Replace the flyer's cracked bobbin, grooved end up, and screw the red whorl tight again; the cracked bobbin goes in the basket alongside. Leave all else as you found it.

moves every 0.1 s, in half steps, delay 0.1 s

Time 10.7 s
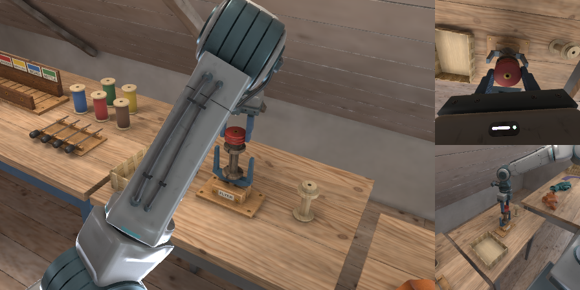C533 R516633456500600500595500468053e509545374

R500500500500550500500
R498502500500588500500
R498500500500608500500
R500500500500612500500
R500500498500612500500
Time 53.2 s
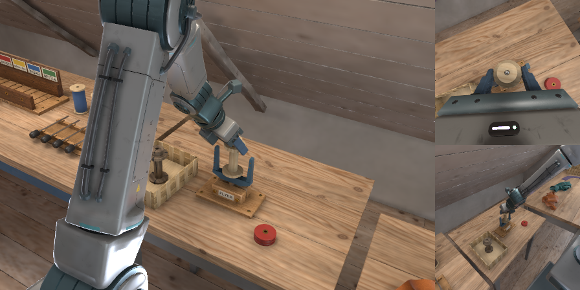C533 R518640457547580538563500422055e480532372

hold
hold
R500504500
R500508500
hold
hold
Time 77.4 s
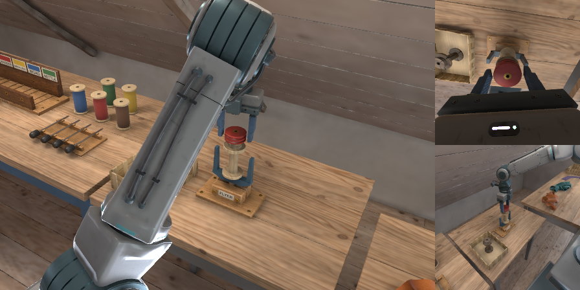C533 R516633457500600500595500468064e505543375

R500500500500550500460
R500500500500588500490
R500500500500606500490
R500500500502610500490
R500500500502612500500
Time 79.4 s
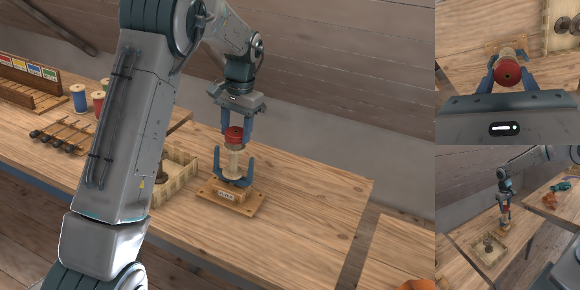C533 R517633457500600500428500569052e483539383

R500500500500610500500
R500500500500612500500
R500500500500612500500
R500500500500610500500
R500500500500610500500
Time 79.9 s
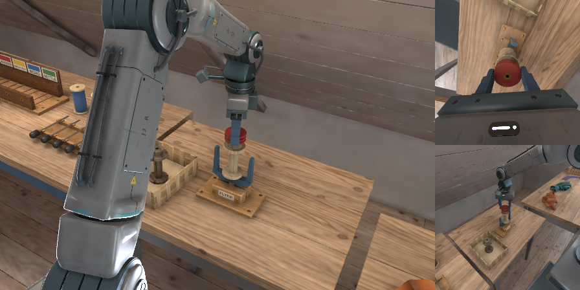C533 R517633457500600500521500598052e477540386

R500500500500612500500
R500500500500612500500e469508515
R500500500500610500500
R500500498500610500500
R500500498500612500500
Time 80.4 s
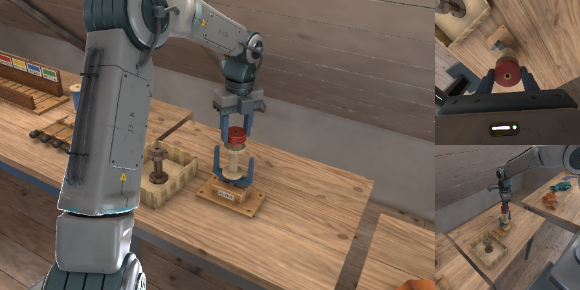C533 R517633457500600500594500534052e470541390

R500500498500612500500
R500500498500604500500
R500500498500566500500
hold
R500500500500504500500
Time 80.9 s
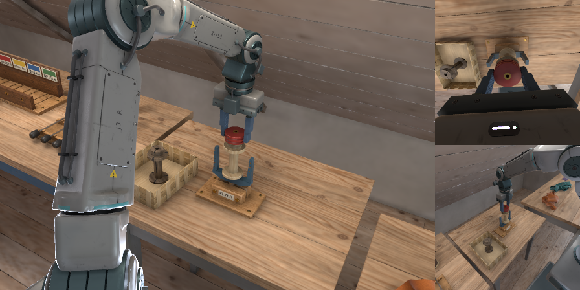C533 R517633457500600500586500449052e464544393

hold
hold
R500500498500496500512
R500500498500486500500
R500500500500450500500
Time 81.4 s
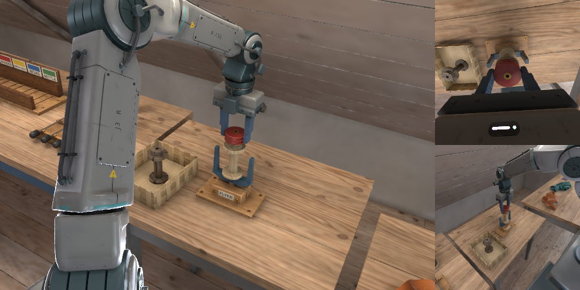C533 R517633457500600500585500448063e463544393

R500500500500412500500
R500500500500392500500
R500498500500388500500
R500498500500388500500
R500498500500390500500
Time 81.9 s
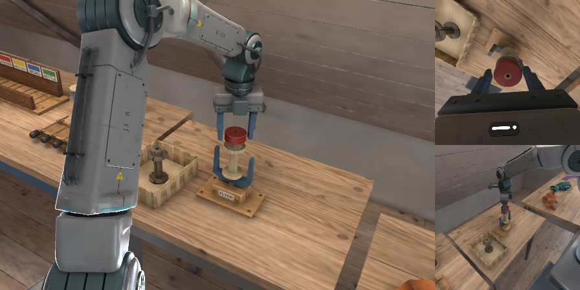C533 R516633457500600500598500519064e469541390

R502500500500390500500
R502502500500390500500
R500500500500390500500
R498498500500388500500
R500498500500388500500
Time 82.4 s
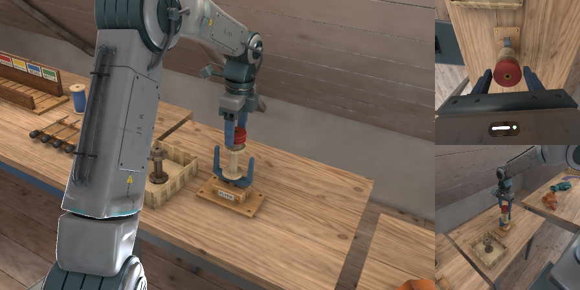C533 R517633457500600500536500593064e475540387

R502500500498390500500
R500500500498390500500
R500502500500388500500
R500500498500388500500
R500500498500390500500
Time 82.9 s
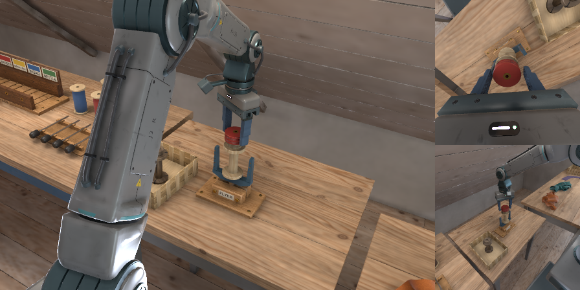C533 R516633457500600500439500580064e482539384

R500500500500390500500
R500500500500390500500
R500500500500388500500
R500500500500388500500
R500500500500390500500
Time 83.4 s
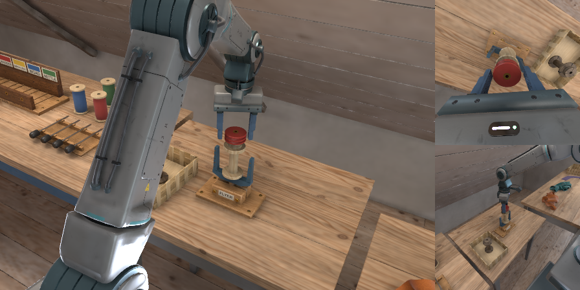C533 R516633457500600500400500491064e487539381

R500500500500390500500
R500500500500390500500
R500500500500390500500
R500500500500388498500
R500500500500388498500
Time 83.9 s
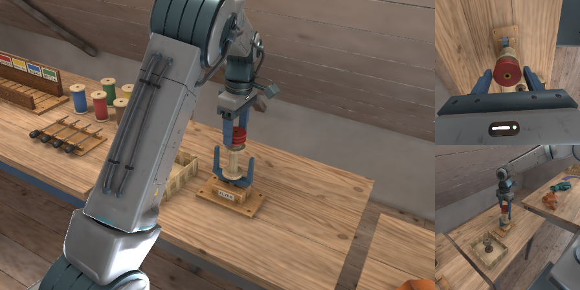C533 R516633457500600500455500411064e494540379

R500500500500390500500
R502500500500390500500
R502500500500388500500
R500500500498388500500
R500500500500390500500
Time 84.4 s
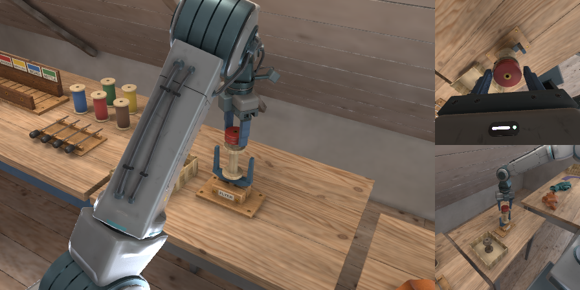C533 R517633457500600500552500415064e501541376

R500500500500398500500e519506494
R500498500500434500500
R498498500500474500500
hold
hold
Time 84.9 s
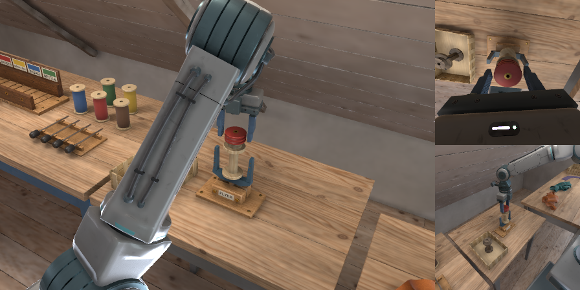C533 R516633457500600500595500468064e505543375

R500500500500504500460
R500500500500514500460
R500500500500552500460
R500500500500590500490
R500500500500610500490
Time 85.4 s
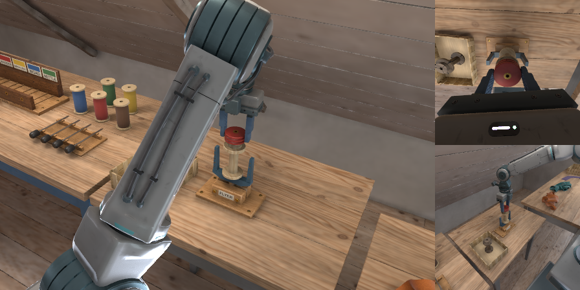C533 R517633457500600500588500453053e504542376

R500500500500614500490
R500500500500614500500
R500500500500614500500
R500500500502614500500
R500500500502614500500
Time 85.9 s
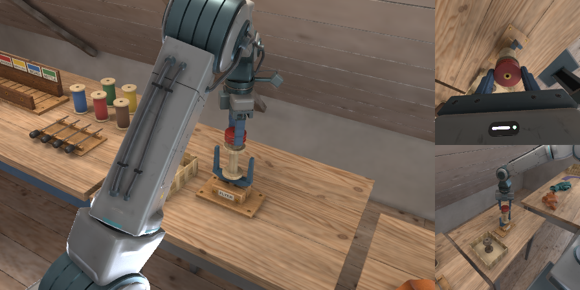C533 R517633457500600500507500400053e497540378

R500500500500614500500
R500500500502614500500
R500500500502614500500
R500500500500614500500
R500500500500614500500
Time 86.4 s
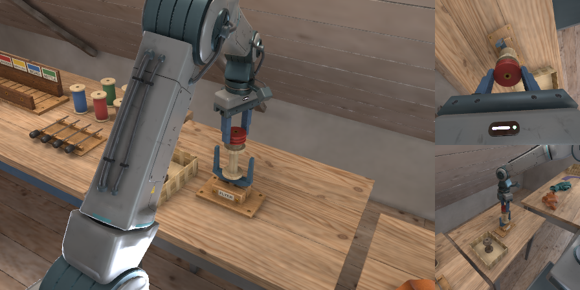C533 R517633457500600500417500444053e490539380

R500500500502614500500
R500500500500614500500
R500500500500614500500
R500500500500614500500
R500500500500614500500
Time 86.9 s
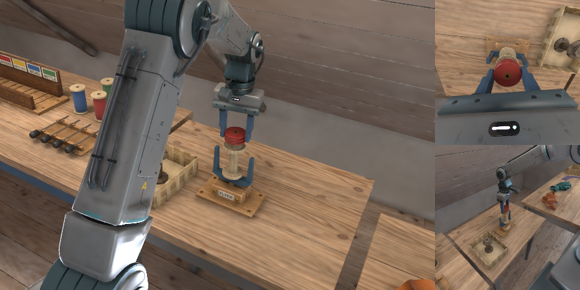C533 R517633457500600500410500543053e484539383

R500500500500614500500
R500500500500614500500
R500500500500614500500
R500500500500614500500
R500500500500614500500
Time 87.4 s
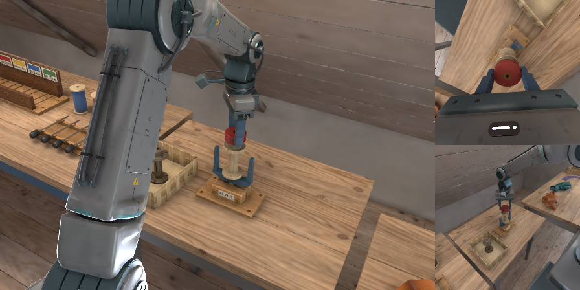C533 R517633457500600500491500600053e478539386

R500500500500614500500
R500500500500614500500
R500500500500608500500
R500500500500588498500
R500500500500566500500
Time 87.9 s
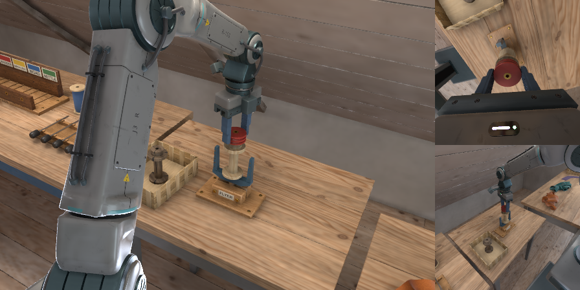C533 R517633457500600500580500559053e472541389

R500500500500554500500
R500500500500550500500
R500500500500550500500
R500500498500550500500
R500500498500552500500
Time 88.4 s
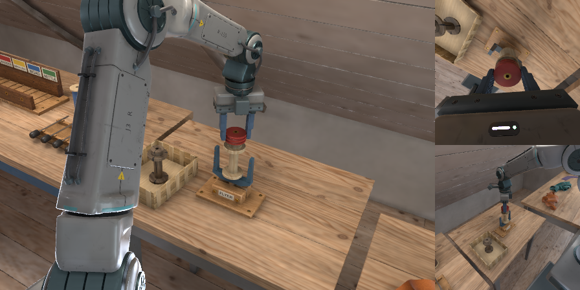C533 R517633457500600500599500512052e469542390

R500500500500550500500
R500500500500534500500
R500500500500516500500
hold
hold
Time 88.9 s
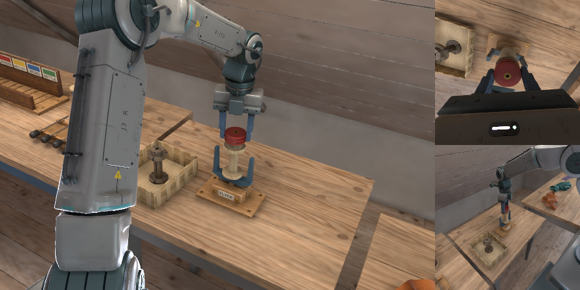C533 R517633457500600500598500481053e467542392

R500500500500516500500
R500500500500530500500
R500500500500536500500
R500500500500532500500
R500500500500520498500
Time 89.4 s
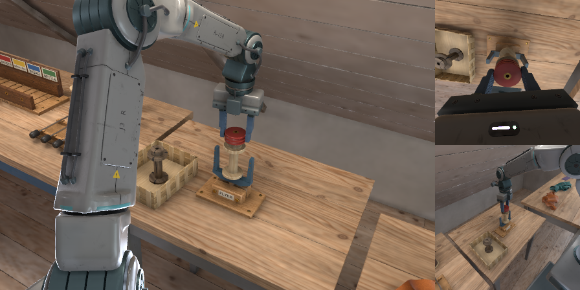C533 R517633457500600500594500465053e466543392

hold
hold
R500500498500502500538
hold
R500500500
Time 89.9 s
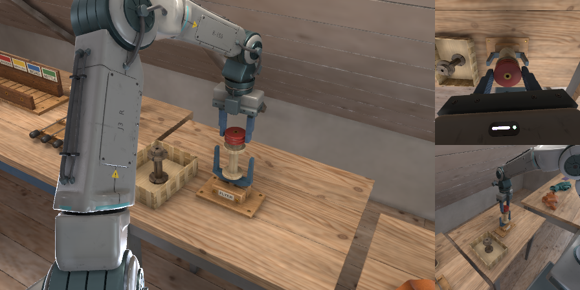C533 R517633457500600500591500457072e465543392

hold
R500496500
R500480500500494500500
R500462498500488500500
R499444494505482497500
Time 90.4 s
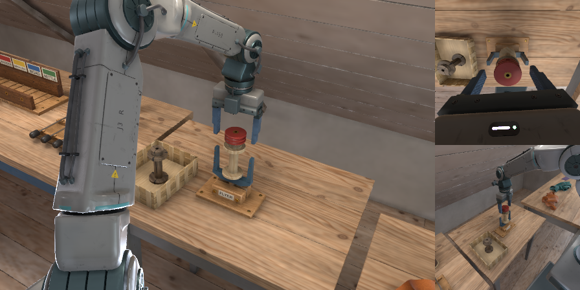C533 R516631457500600500591500458089e465543392

R497438488511478493500
R492446481519480492500
R490460476524484488500
R489470472527486485500
R487476470527486485500
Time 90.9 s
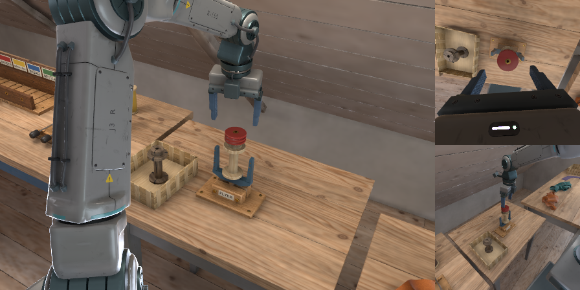C533 R515618453506599513596498474089e463533377

R487478470527488485500
R487478470527490485500
R487476470527490483500
R488478474525490484500
R491482479520492487500
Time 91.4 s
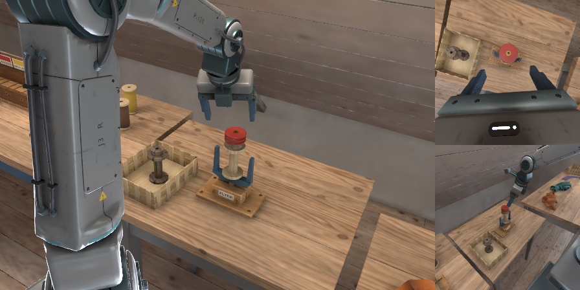C533 R512612445517591538598489483089e464524352

R494488485515494492500
R496494493507496496500
hold
hold
hold
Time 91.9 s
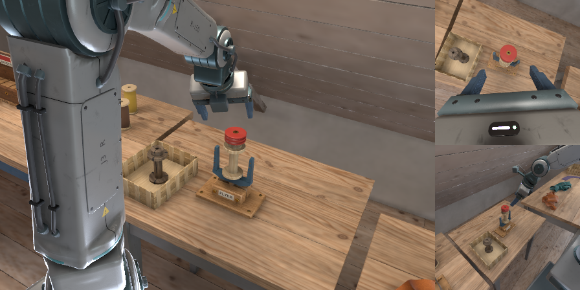C533 R510609442521585549598484486089e467522340

hold
hold
hold
hold
hold
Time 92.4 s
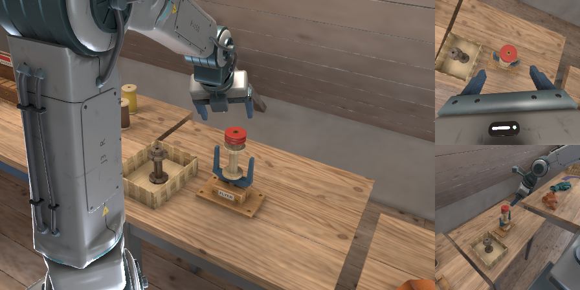C533 R510609442521585549598484486089e467522340

hold
hold
hold
hold
hold
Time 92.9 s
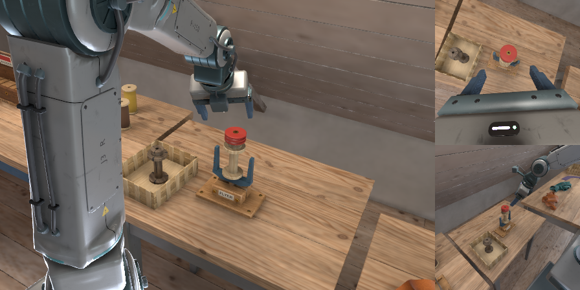C533 R510609442521585549598484486089e467522340

done
